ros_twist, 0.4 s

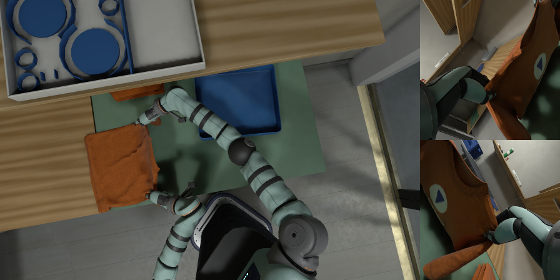R 648 -248 177, 33 22 -92, 36 87 33, 0, tips 10 38 103, 18 41 104, 5 46 106. L 452 -54 177, 32 14 -94, -86 -38 -34, 0, tips 12 -39 102, 19 -46 105, 4 -46 104. Base. Camera 332 -235 1244, 6 -9 -99, -82 -57 0

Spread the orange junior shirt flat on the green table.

right_twist: {linear: {x: 0.000, y: 0.000, z: 0.000}, angular: {x: 0.00, y: 0.00, z: 0.00}}
right_gripper: {position: 0.000}
right_thumb: {thumb_x: 0.000, thumb_y: 0.000, thumb_z: 0.000}
right_index: {index_x: 0.000, index_y: 0.000, index_z: 0.000}
right_middle: {middle_x: 0.000, middle_y: 0.000, middle_z: 0.000}
left_twist: {linear: {x: 0.000, y: 0.000, z: 0.000}, angular: {x: 0.00, y: 0.00, z: 0.00}}
left_gripper: {position: 0.000}
left_thumb: {thumb_x: 0.000, thumb_y: 0.000, thumb_z: 0.000}
left_index: {index_x: 0.000, index_y: 0.000, index_z: 0.000}
left_middle: {middle_x: 0.000, middle_y: 0.000, middle_z: 0.000}
cmd_vel: {linear: {x: 0.000, y: 0.000}, angular: {z: 0.000}}
